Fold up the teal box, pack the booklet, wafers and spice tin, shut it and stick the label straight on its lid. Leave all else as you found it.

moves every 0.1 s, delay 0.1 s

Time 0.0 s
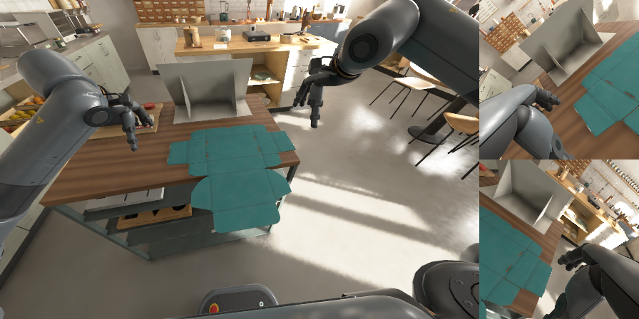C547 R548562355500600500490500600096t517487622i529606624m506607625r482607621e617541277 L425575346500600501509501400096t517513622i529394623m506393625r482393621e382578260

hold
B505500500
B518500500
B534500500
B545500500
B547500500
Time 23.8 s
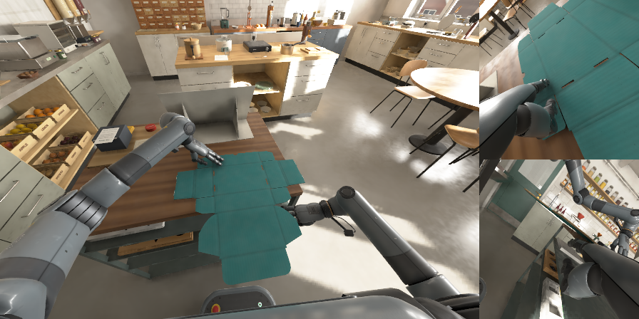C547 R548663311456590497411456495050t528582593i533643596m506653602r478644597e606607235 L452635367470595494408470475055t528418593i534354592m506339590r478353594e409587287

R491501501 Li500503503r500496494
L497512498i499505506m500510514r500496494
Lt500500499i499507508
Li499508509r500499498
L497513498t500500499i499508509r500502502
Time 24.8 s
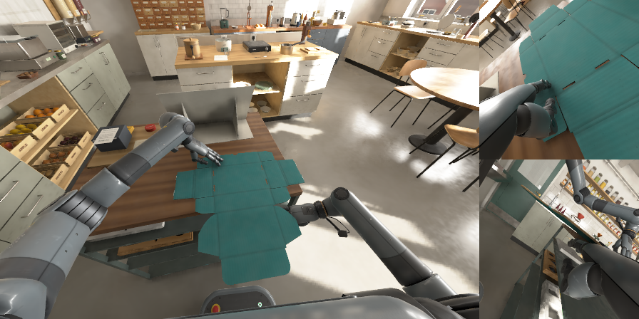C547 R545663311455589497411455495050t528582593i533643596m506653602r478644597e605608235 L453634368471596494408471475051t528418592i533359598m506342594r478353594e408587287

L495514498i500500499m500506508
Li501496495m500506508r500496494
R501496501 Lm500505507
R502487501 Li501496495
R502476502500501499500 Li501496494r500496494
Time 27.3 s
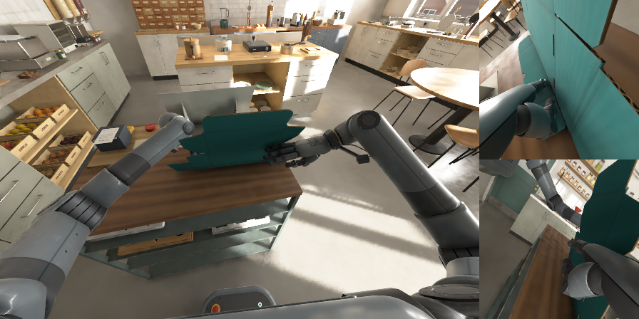C547 R545608334469595499405469496050t528582593i533643596m506653602r478648591e614592260 L452635368471596494408471475053t528418592i533357596m506340592r478355596e409587287

R503532472499500504500r500496506 Lt500500501i499505506m500510513r501506506
R502535474499500504500 Li500503502m500510513
R501537476499500504500r501495506 Li500499498m500510513
R501538480499500504500r501495506 Lt500500501i501496495r500503503
R501539483499500503500 Lr500502502
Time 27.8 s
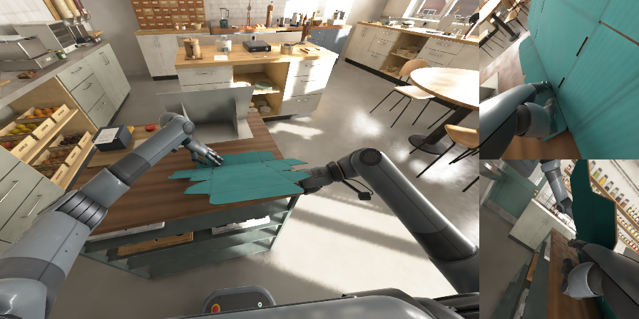C547 R546626319461592499408461496050t528582593i533643596m506653602r478642600e613598241 L453634368471596494408471475053t528418593i533357597m506340593r478357598e409587287

R501540485499500503500r500501500e495506481 L496514498i501496494r500501502
R500540487499499503500r499504495 Li501496494m500510513
R500537491r500504495 Li500498496
R500533495500500501500r499504495 Li500499499
R500529498 Li500501501r500502502
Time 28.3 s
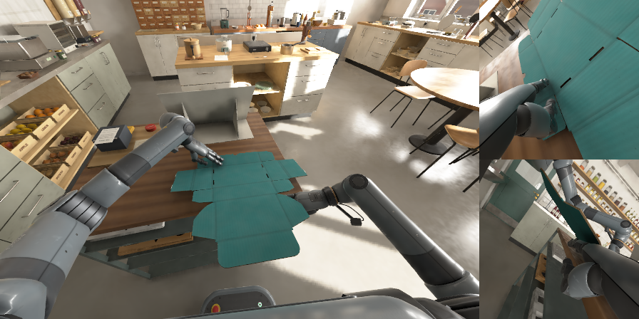C547 R546646312457590498410457496050t528582593i533643596m506653602r478642600e610602234 L452635368471595494408470475055t528418593i534354592m506340591r478355596e409587287

R500527500499500501500r499504495 Lr500500499
R499526500499500501500r500504495 Li500502503r500499497
R499526501 Li500503504r500500499
R499523502r500501498 L497512498i499505506m500510514r500502502
R500518503500500500500 L497512498i500503503r500504506
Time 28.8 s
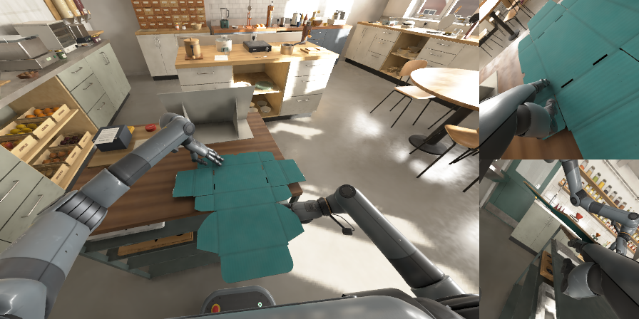C547 R546659311456590498410456496050t528582593i533643596m506653602r478647594e606606234 L452635368471595494408470475054t528418593i534355594m506339591r478354594e409587287

R500512503r500498502 L497513498
R500506502r500498502 Lt500500499i500504503r500504506
Li499505505m500510513r501505506
Rr500499501 Li499505506m500510513
Lm500510513r500501501
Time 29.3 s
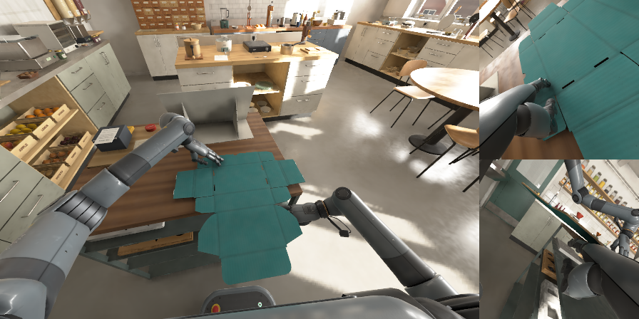C547 R546662312456590498411456496050t528582593i533643596m506653602r478644597e605607235 L453634368471596494408471475052t528418592i533359598m506341593r478356598e408587287

L496513498i499504505m500510513r500498498
L498511498m500510513r500496494
L501507499i500503503
L504502499t500500501i500501502r500496494
L505494499m500511513r500501502
L504484499i500497497r500503504
